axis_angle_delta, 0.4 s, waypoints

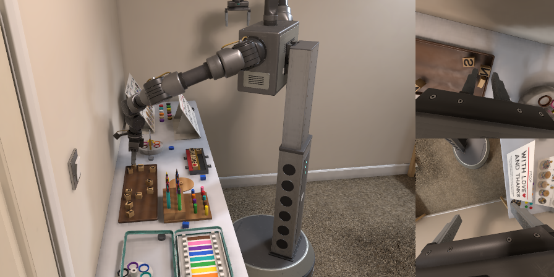R 342 -352 1389, 0 0 -100, 84 54 0, 110. L 584 383 830, 10 6 -99, 53 -85 0, 32. Base. Camera -449 1698 1706, 39 -82 -42, -90 -43 -1

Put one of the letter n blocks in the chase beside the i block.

right position: 0.0 0.0 0.0
left position: 0.1 -0.1 -0.1; rotation: 0.46 0.56 -0.69 0.1
base: 0.0 0.0 0.0
